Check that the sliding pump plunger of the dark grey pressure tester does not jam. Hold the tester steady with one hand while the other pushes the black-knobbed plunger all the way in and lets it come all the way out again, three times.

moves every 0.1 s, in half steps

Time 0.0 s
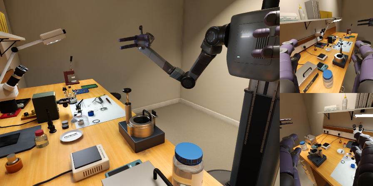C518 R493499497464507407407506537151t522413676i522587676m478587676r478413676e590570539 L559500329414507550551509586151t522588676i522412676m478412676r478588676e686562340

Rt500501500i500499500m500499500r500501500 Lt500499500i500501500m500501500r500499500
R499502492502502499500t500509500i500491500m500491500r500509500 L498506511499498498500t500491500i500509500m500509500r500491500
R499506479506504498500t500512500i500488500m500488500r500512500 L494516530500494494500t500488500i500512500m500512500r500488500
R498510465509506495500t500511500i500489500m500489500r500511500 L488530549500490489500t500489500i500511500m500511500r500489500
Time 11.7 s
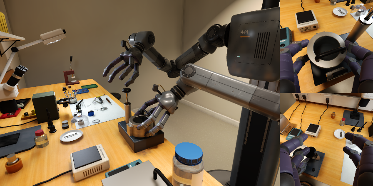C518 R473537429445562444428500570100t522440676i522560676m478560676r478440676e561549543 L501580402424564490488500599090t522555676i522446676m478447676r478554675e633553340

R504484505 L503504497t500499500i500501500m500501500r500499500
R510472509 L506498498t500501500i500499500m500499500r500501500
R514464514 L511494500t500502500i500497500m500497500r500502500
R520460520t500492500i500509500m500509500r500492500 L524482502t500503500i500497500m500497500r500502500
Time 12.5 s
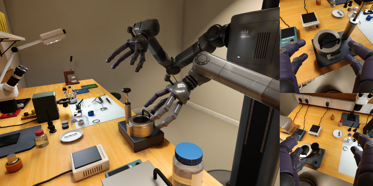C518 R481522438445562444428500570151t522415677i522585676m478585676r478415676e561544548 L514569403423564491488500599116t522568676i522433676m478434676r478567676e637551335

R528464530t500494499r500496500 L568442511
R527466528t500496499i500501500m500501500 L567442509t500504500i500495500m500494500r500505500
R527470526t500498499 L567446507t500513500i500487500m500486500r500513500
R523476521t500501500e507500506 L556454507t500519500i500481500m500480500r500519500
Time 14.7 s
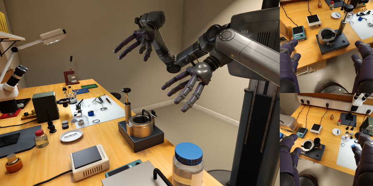C518 R489512446445562444428500570151t522412676i522587676m478587676r478413676e563542553 L534553405424564490488500599151t522588676i522413676m478413676r478588676e642548330

done
